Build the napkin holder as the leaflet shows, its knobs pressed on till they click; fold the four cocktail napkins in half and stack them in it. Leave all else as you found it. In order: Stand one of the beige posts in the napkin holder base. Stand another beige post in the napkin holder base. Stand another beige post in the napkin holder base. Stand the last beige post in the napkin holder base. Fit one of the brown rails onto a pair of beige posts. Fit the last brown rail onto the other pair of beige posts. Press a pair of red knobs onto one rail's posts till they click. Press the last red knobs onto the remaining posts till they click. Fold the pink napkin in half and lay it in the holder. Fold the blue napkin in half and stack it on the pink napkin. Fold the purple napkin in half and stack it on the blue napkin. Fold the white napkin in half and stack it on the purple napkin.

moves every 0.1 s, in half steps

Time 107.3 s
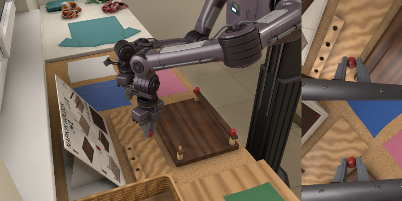C535 R472676512500600500532500595019e547638559 L494676451499600500572501570019e554578422

R558496500502496500500 L569498470500464498500
R558498502 L567500472500464498500
R556500502500496500500 L565502472500464498500
R552502501 L557502476500468500500
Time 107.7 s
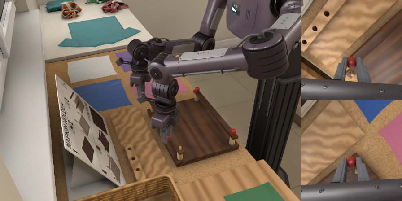C535 R485676511500600500530500596019e555642564 L508677444500600500549500587019e566580411

R546504501500496498500 L547502481500474500500
R534504501 L534502487500480500500
R522502503 L522502493500486500500
R512500502 L510500498
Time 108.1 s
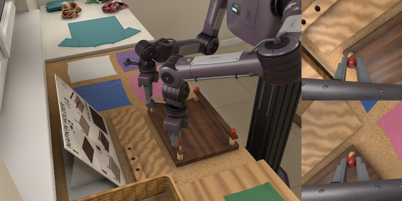C535 R491677511501600501528499596019e559644566 L515677441499600500538500593019e573581406

L504498500500498498500
hold
hold
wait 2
R500500504
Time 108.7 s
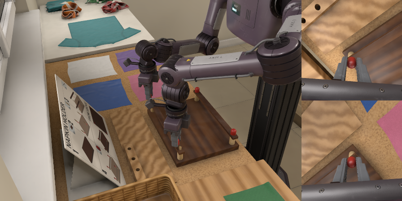C535 R492677511501600501528499596019e560644566 L515677440500600500537500593019e573581406

hold
hold
hold
R508500502 L506500500
R512500500 L512502498
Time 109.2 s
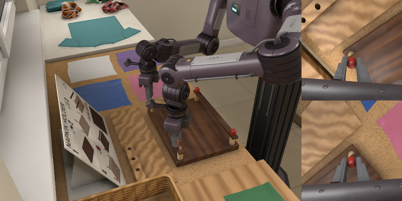C535 R492677511501600501528499596019e560644567 L515678440500600500537500593019e574581405

R514500498 L516502496
R514502498 L516500496
R512502498 L510500498
R506502500 L506502502
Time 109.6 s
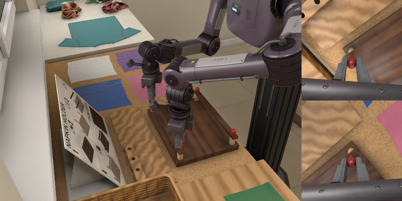C535 R495678511501600501528499596019e561645567 L518678439500600500537500593019e576581404

R502504502 L502504502
R502504502 L502504502
R502504502 L502504502
R502506502 L502506502
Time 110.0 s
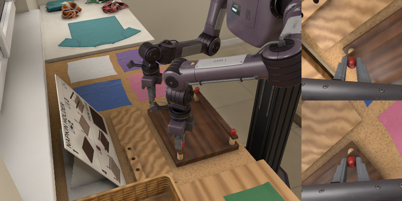C535 R495679511501600501528499596019e562645568 L518679439500600500537500593019e576581404

R502506502 L502506502
R500504502 L502504502
R500504502 L502504502500500502500
R502506502 L500504502
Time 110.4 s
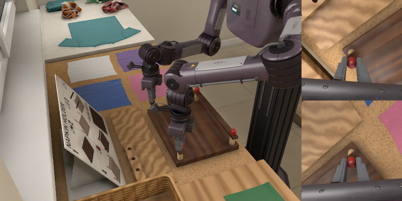C535 R495681511501600501528499596019e562645567 L518681439500600500537500593019e576582404

L500502502
hold
hold
R500502504 L502500502
R500504504 L502504502
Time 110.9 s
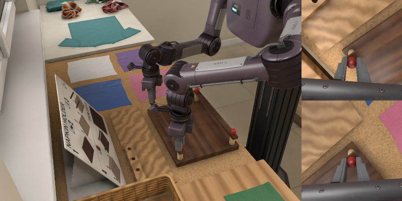C535 R495681511501600501528499596019e562645568 L518682439499600500537500593019e576582404

R502504502 L502506502
R502504502 L502504502
R502506502 L502506502
R502508502 L502510502
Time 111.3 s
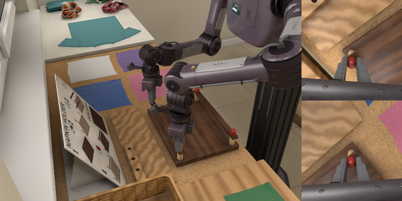C535 R495682511500600500528500596019e562645568 L518682439499600500537500593019e576583404

R502512502 L502512502
R502514502 L502514502
R502516502 L502516502
hold
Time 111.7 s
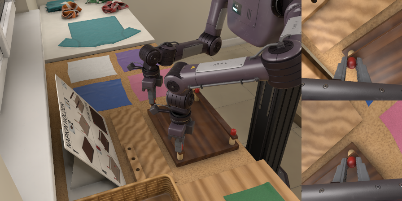C535 R495682510500600500528500596019e562645567 L518683439499600500537500593020e575583405

hold
R502514504
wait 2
R502510504 L504508502
R502504504 L504504502
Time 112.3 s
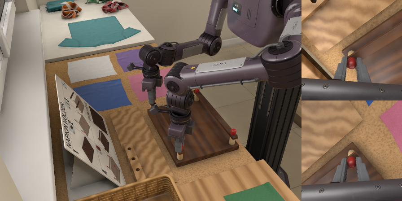C535 R495682510500600500528500596019e562645567 L518683439499600500537500593019e575583405

R502500504 L504500500
R502498504500500500500 L504496502
R502494504 L504494502
R504492504 L504492502
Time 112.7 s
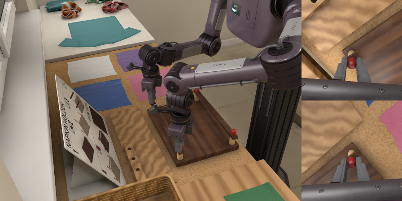C535 R494682511501600500528499596019e562645568 L518683439499600500537500593019e576583404

R504494502
hold
hold
R502500502 L502500502
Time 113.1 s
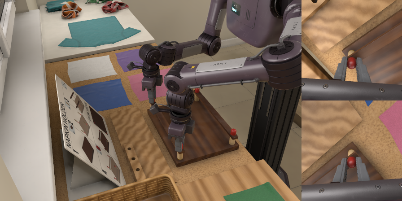C535 R495681511500600500528500596019e562645568 L518682439499600500537500593019e576583404

R502504502 L502504502
R502506502 L502506502
R502506502500500500515 L502504502500500500515
L504502502
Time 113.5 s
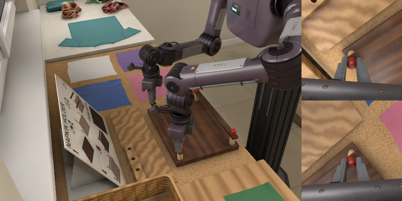C535 R495682511500600500528500596019e562645568 L518683439499600500537500593019e576583404

hold
hold
hold
hold
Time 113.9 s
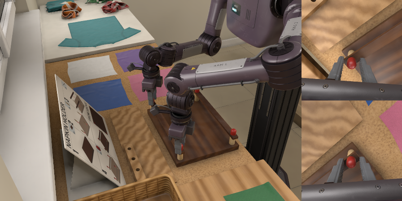C535 R495683511500600501528499596034e562645568 L518683439499600500537500593034e576583404

R500496502
R500490502 L502492504
R502482502500500500506 L502482502500500498506
R502474502 L500472502
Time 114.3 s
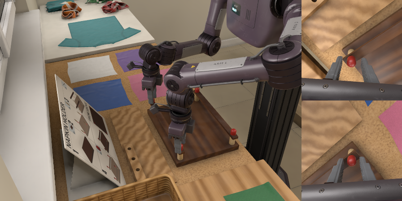C535 R495680511501600501528499596034e562645568 L518681439500600500537499593040e576583404

R500474502 L500470502
R500482504 L500480502
hold
R502500502
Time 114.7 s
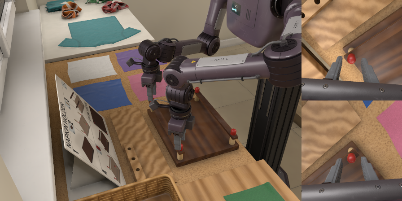C535 R495677511500600501528499596040e561645568 L518677439500600500537500593040e577581404

L502498502
hold
hold
R502498502
R502490502e496492498 L502492502e494488502
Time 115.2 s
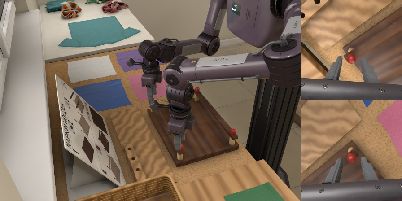C535 R495677511501600501528499596040e561645568 L518677439500600500537499593040e577581404

R500478502e496478498 L502478502e494474502
R500466504e496464498 L500462504e496466502
R502454504e496458498 L500452502e498460502
R502448502e496458496 L502448502e498456500
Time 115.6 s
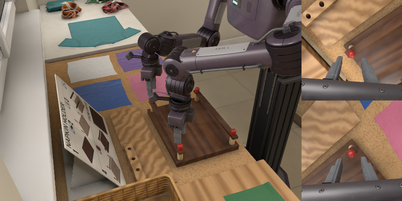C535 R495668511500600501528499596040e561638568 L518668439500600500537500593040e577574404

R502454502e496458496 L502452502e498458502
R502456502e496458496 L502456502e496460502
R502458502e498460496 L502460502e496462502
R500462502e498460496 L502462502e496464502
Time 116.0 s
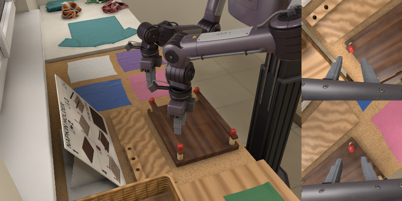C535 R495658511500600501528499596040e560629568 L518659439500600501537499593040e577564404

R500462502e498460498 L502462502e496462502
R502460502e498460498 L502460502e496462502
R502460502e498460498 L502458502e496462502
R502462504e498460498 L502462502e496462502
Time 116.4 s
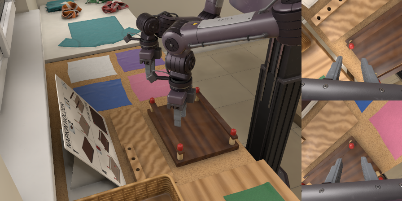C535 R495651510500600501528499596040e560620568 L518651439500600500537500593040e577555404

R502472504e500460498 L502472502e494466504
R502486502e502474498 L502484504e494480504
hold
hold
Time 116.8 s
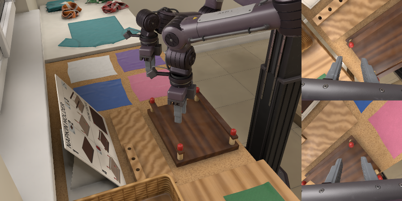C535 R495647511501600501528499596040e561615568 L518648439500600500537500593040e576551404

hold
hold
hold
B500497500
B500489500
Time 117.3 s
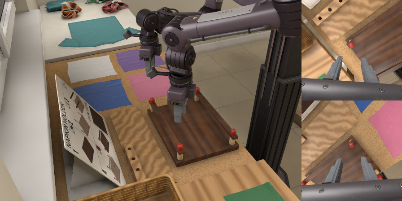C535 R495647511500600501528499596040e561615568 L518647439500600500537499593040e576551404

L500498504 B500479500
B500470500
R498500512498500500500 B500462500
B500454500
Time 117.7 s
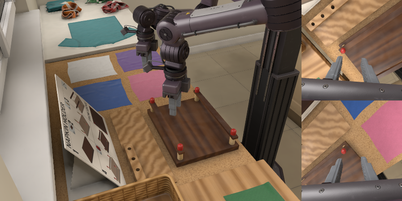C535 R491647523500600501528499596040e557615580 L514648451500600501537499593040e572551416

R502498502 B500448500
B500443500
B499439500
B499437501
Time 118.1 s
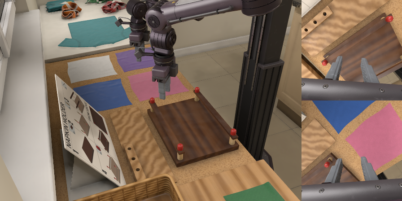C535 R484647543500600500528500596040e549615604 L507647472500600500537499593040e564551440

B500437501
B500437500
B500439500
B500443500
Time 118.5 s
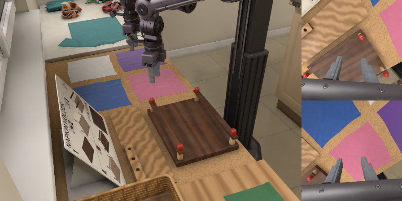C535 R474647574500600500528500596040e540615631 L497647502500600500537500593040e556551467

B500449500
B500455500
L504498498500500502500 B500462500
B499470500
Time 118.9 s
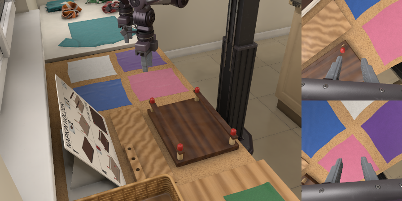C535 R467647594500600500528500596040e534615650 L491647522500600500537500593040e549551486

B499479500
B500489500
hold
hold
